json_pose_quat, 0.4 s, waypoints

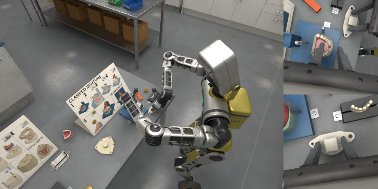R 376 -104 28, 35 -16 -92, -41 -91 0, 50. L 483 -30 96, -19 -40 -90, -91 42 1, 32. Base. Camera 326 665 1087, 12 -63 -77, -98 -17 -1
{"right": {"position": [0.376, -0.104, 0.028], "rotation": [0.042, 0.958, -0.207, 0.193], "gripper": 0.050}, "left": {"position": [0.483, -0.030, 0.096], "rotation": [0.193, 0.526, -0.819, 0.120], "gripper": 0.032}, "base": [0.000, 0.000, 0.000]}

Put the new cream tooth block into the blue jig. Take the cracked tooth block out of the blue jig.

{"right": {"position": [0.377, -0.105, 0.043], "rotation": [0.041, 0.960, -0.199, 0.191]}, "left": {"position": [0.483, -0.030, 0.097], "rotation": [0.190, 0.526, -0.820, 0.121]}}
